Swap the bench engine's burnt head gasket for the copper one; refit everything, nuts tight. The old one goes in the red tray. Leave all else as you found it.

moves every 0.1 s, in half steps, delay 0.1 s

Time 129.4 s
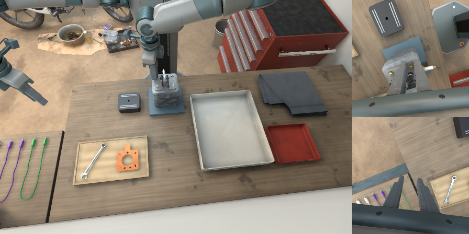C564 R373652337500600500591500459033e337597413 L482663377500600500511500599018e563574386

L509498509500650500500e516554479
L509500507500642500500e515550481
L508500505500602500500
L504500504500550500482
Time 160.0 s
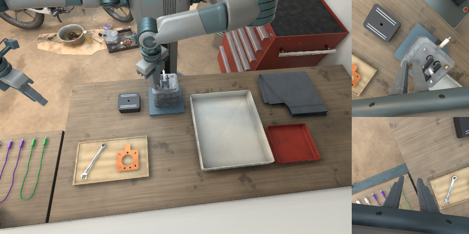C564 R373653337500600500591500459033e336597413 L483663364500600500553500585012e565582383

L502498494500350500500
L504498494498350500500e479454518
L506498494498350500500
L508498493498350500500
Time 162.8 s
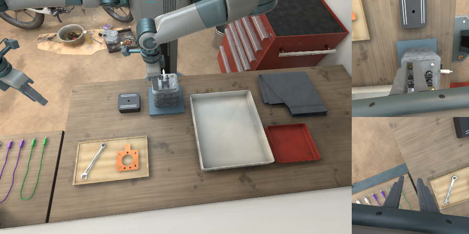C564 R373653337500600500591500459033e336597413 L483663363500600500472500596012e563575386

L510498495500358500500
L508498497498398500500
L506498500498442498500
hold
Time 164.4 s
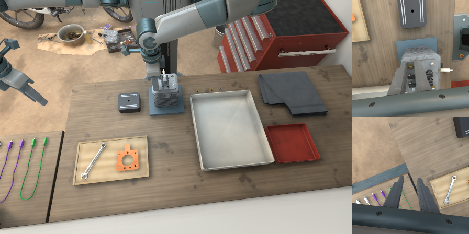C564 R373653337500600500591500459033e337597413 L483663363500600500496500600018e564577385

L507498510500650500500e513544485
L507498508500624500500e509536487
L505498508500580500500
L502500504500512500482
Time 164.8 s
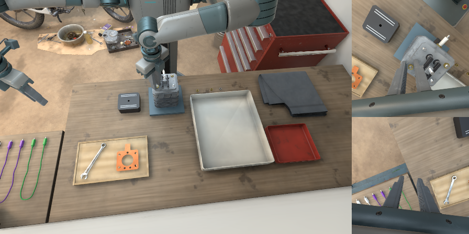C564 R373653337500600500591500459033e337597413 L484663364500600500570500571018e566584382

L500498500500444500500
L498498498500392500500e485474507
L498498494500364500500
L500498494500354500500e479458514
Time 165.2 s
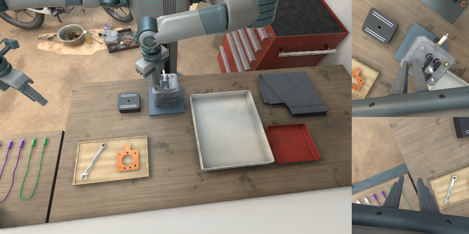C564 R373653337500600500591500459033e336597413 L483663364500600500561500580012e566583383

L502498494500352500500
L504498494500350500500
L506498494500350500500e479454520
L508498493498350500500
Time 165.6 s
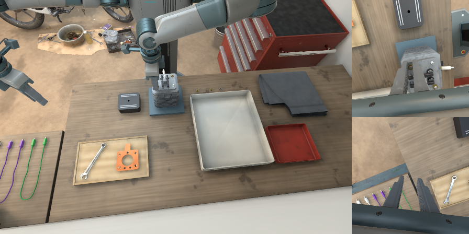C564 R373653337500600500591500459033e336597413 L483663363500600500483500599012e563577385

L510498495498350500500
L510498495498376500500
L508498499500420498500
L504498502500486498510
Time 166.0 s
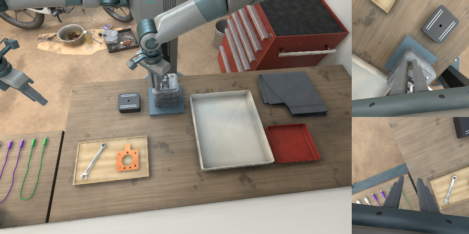C564 R373653337500600500591500459033e337597413 L484663362499600500421500562012e561569389

L500498504500556498506e501520488
L496498506500608500500
L497498508500636500500
L497500510500646500500e514550477
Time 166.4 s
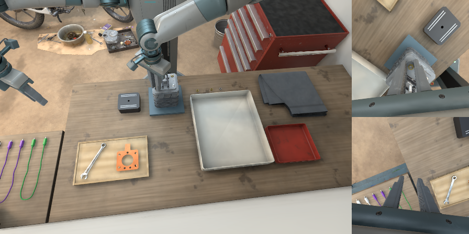C564 R373652337500600500591500459033e337597413 L484663362500600500424500565018e561570388

L497498512500650500500e512548479
L499498512500650500500e513546481
L501498512500650500500e515548481
L505498512500650500500e515548481
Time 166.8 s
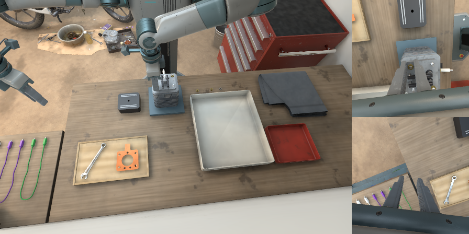C564 R373653337500600500591500459033e337597413 L483663363500600500496500600018e563577385

L507500510500650500500e515548483
L507500510500624500500
L505500508500580500500
L502498504500512500482
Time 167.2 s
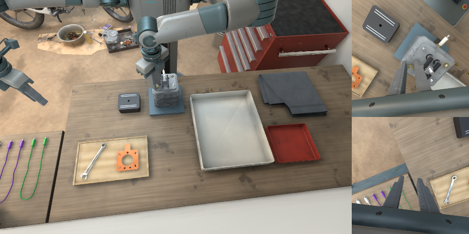C564 R373653337500600500591500459033e336597413 L484663364500600500570500571018e566584382

L500496500500444500500
L498498496500392500500e485468509
L498498494500364500500
L500498494500354500500
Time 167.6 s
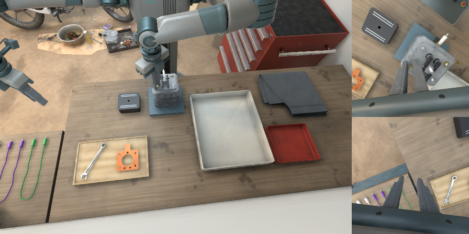C564 R373653337500600500591500459033e336597413 L483663364500600500561500579012e566584383

L501498492500350500500
L503498492500350500500
L506498494498350500500e479454520
L508498493498350500500
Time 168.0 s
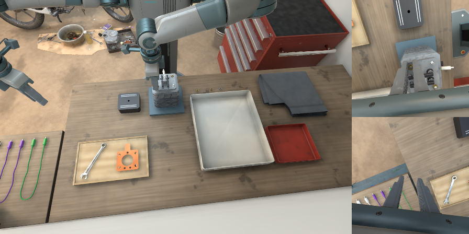C564 R373653337500600500591500459033e336597413 L483663363500600500483499598012e563577385

L510498495498350500500
L510498497500376500500
L508498499500420500500e483472513
Le486486505
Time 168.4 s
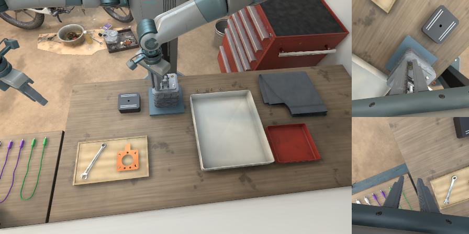C564 R373653337500600500591500459033e337597413 L484663362500600500421500562012e561569389

hold
hold
hold
L500498504500546498510
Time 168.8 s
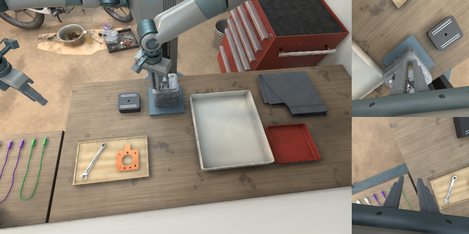C564 R373653337500600500591500459033e337597413 L484663362500600500409500540012e560567390

L498498506500594498506
L496498506498632498500
L497498508500644500500e514552475
L497498510500648500500e514550477
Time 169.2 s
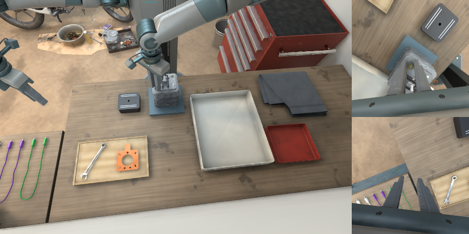C564 R373652337500600500591500459033e337597413 L484663362500600500431500572018e561571388

L499498512500648500500e512548479
L501498514500650500500e514550479
L503498512500650500500e515548481
L505498512500650500500e513546483
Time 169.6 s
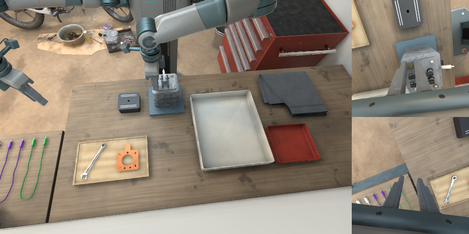C564 R373652337500600500591500459033e337597413 L483663363500600500506500600018e564578384

L507498510500642500500e511544485
L507500508500604500500
L504500506500550500482
L500498502500476500500
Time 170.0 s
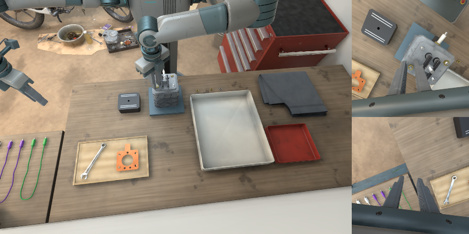C564 R373653337500600500591500459033e336597413 L484663365500600500575500567018e567585382

L498498498500414500500
L498498496500374500500e481466509
L498498494500358500500
L500498494500352500500
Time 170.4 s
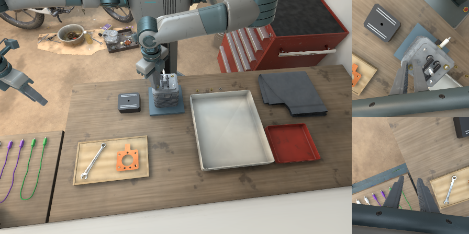C564 R373652337500600500591500459033e336597413 L483663364500600500552500585012e566583383

L502498494500352500500e481456515
L504498494500350500500
L506498494498350500500
L508498493498350500500e480452522
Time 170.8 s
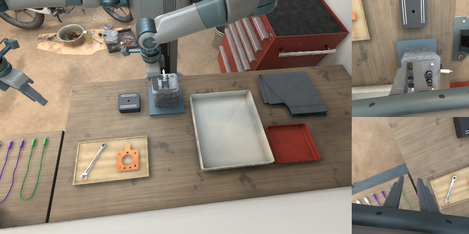C564 R373652337500600500591500459033e337597413 L483663363500600500473500596012e563576385

L510498495498358500500e480454522
L508498497500398500500e483466517
L506498500500450500510e490486507
L502498502500524500506
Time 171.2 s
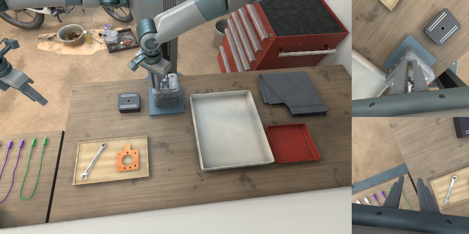C564 R373653337500600500591500459033e336597413 L484663362500600500413500549012e560568389

L498498504498584500500
L497498508498626500500
L497498510500642500500
L497498512500648500500e512550477
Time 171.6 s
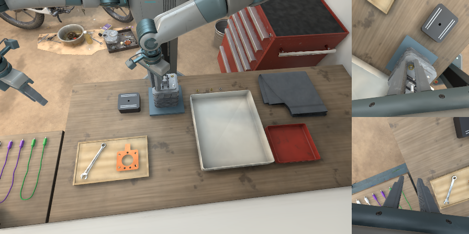C564 R373653337500600500591500459033e337597413 L484663362500600500424500565018e562571387

L499498512500648500500e510548479
L501498512500650500500e511546481
L503498512500650500500e513546483
L507498510500650500500e513546483
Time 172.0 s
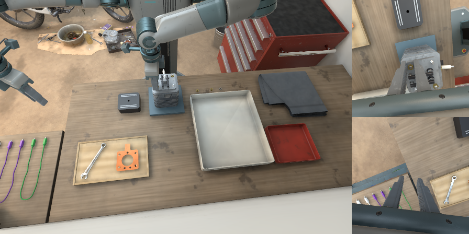C564 R373653337500600500591500459033e336597413 L483663363500600500506500600018e564579384

L507498510500642500500e511544485
L507498508500602500500
L504500506500550500482
L500498502500476500500
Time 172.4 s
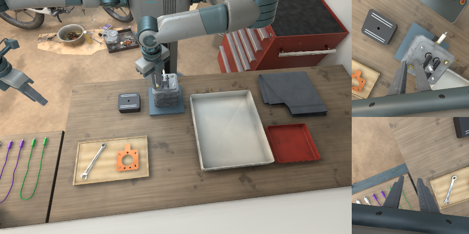C564 R373653337500600500591500459033e336597413 L484663365500600500574500567018e567585382

L498498500500416500500
L498498496500374500500e483466509
L498498494500358500500
L500498494500352500500
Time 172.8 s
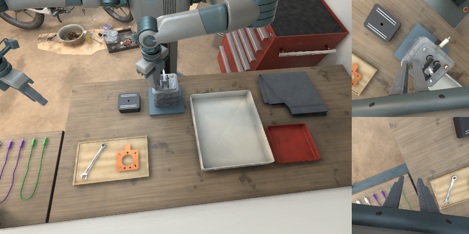C564 R373652337500600500591500459033e336597413 L483663364500600500552500585012e566583383

L502498494500352500500e479458516
L504498494500350500500
L506498494498350500500
L508498493498350500500
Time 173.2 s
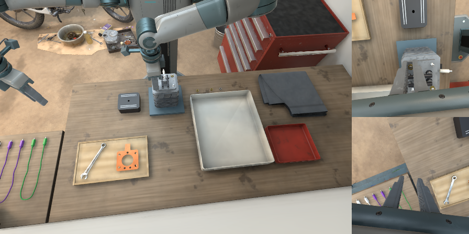C564 R373653337500600500591500459033e336597413 L483663363500600500483500599012e563576385

L510498495498358500500e478454522
L508498497500398500500
L506498500498442500500
hold
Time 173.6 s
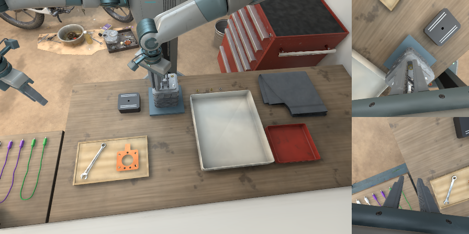C564 R373652337500600500591500459033e337597413 L484663362500600500413500549012e561569389

hold
hold
hold
L500500502500546500510
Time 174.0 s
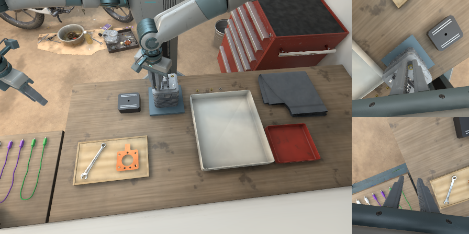C564 R373653337500600500591500459033e337597413 L484663362500600500409500540012e560568390

L498500504500594500506
L497500508500630500500e512548475
L497498510500644500500e512548475
L497498512500648500500e510548477
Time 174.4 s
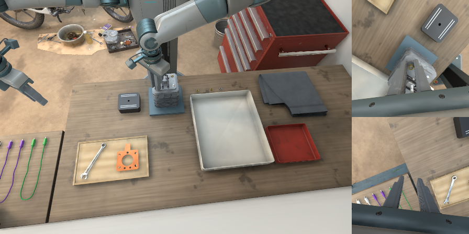C564 R373652337500600500591500459033e337597413 L484663362500600500431500572018e562572387

L497498512500650500500e510550477
L501498512500650500500e512552479
L503498512500650500500e513550481
L507498510500650500500e513548483
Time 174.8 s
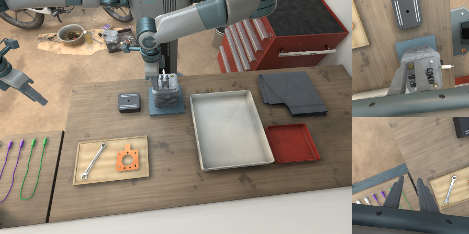C564 R373653337500600500591500459033e336597413 L483663363500600500507500600018e564579384

L507500510500642500500e511542485
L507498508500602500500
L504500506500550500482
L500498502500476500500
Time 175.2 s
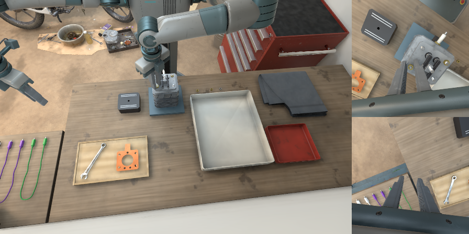C564 R373652337500600500591500459033e336597413 L484663365500600500575500567018e567585382

L498498498500416500500
L498498496500374500500e483468509
L498498494500358500500
L500498494500352500500
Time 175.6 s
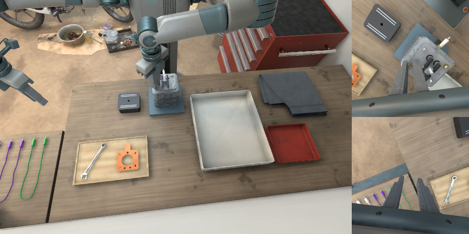C564 R373653337500600500591500459033e336597413 L483663364500600500553500585012e566583382

L502498494500350500500e481458515
L504498494498350500500
L506498494498350500500
L508498493498350500500e480452522
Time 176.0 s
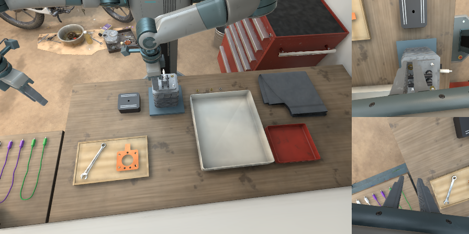C564 R373653337500600500591500459033e336597413 L483663363500600500472500596012e563576385

L510498495500358500500e478454522
L508498497500398500500
L506498500500448500510
L502498502498516500506
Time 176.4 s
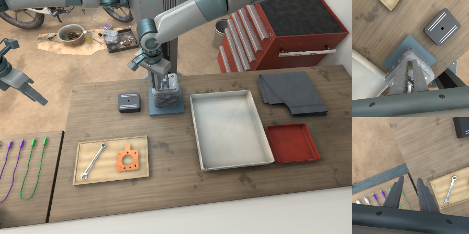C564 R373653337500600500591500459033e337597413 L484663362500600500413500549012e561569389

L498498504498570498500
L496498506498606498500
L497498508500620500500
L497498508500622500500e510544479
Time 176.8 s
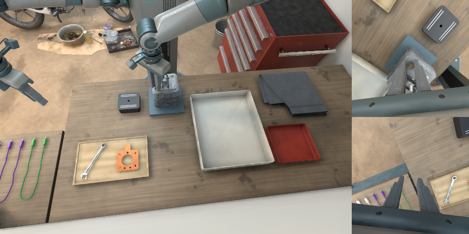C564 R373652337500600500591500459033e337597413 L484663362500600500426500568018e561571388

L499500510500618500500e509540481
L501498508500586500500
L500498506500542500482
L502498502500482500500
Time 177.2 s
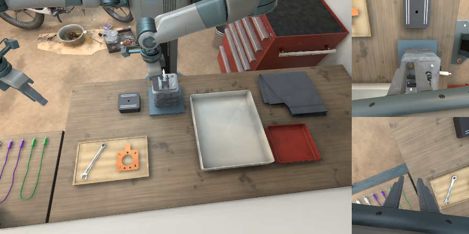C564 R373652337500600500591500459033e336597413 L483663363500600500481500598018e563577385

L502498498500436500500
L504496496500406500500
L506496496500392500500e485466515
L506496496500388500500
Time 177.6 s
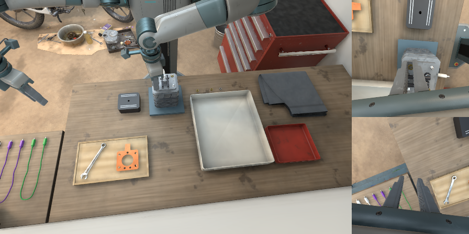C564 R373652337500600500591500459033e336597413 L483663363500600500468500595012e563576385

L508494495498392500500
L506494498498422500500
hold
hold
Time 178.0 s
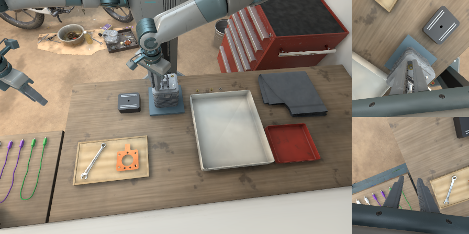C564 R373653337500600500591500459033e337597413 L484662362500600500419500559012e561570388

hold
hold
hold
L502494502
L502488502
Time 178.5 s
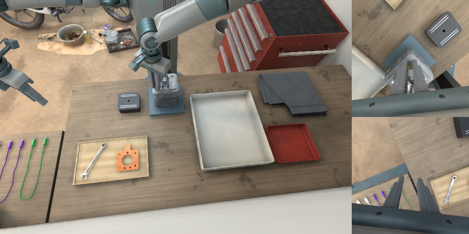C564 R373652337500600500591500459033e337597413 L484662362500600500413500549012e561569389

L502482502
L502474502
L506454504
L515434509500504500500
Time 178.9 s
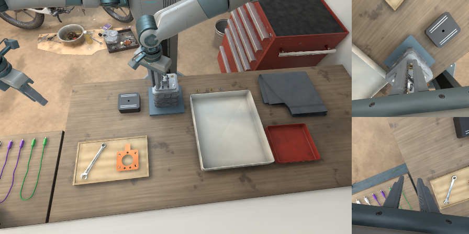C564 R373653337500600500591500459033e337597413 L484659361500600500413500549012e561568389

L544430523500514500500
L577442538500524500500
L612468552500536500500e609490538
L633498560502544500500e627508540
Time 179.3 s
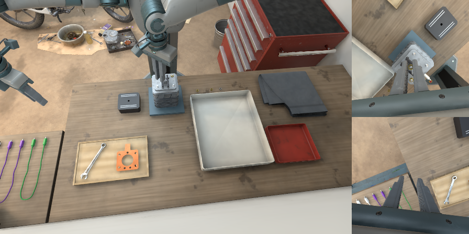C564 R373653337500600500591500459033e337597413 L489650364500600499416500554012e568564393

L635536562502548500500
L629568560502550498500
L619596557502550498500
L612612554500552498500
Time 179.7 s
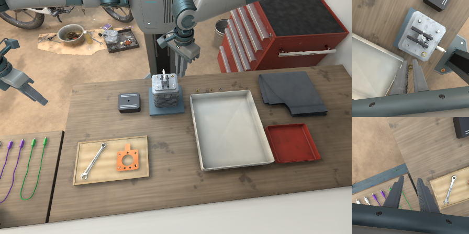C564 R374652337500600500591500459033e337597413 L510653373499600499433500574012e589567400

L608620552500550500500e600580520
L604622550500552500500e596586523
L602626550500550500500e588590525
L594628547500550500500e580596524
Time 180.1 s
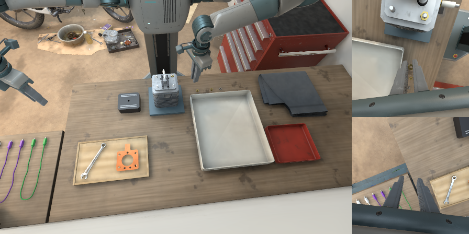C564 R373652337500600500591500459033e336597413 L530675382500600499460500592012e606579403

L581632540500546500500e566596519
L565628531500542498500e547590508
L542612523500530498500e528578498
L525588514500518498500e511560491
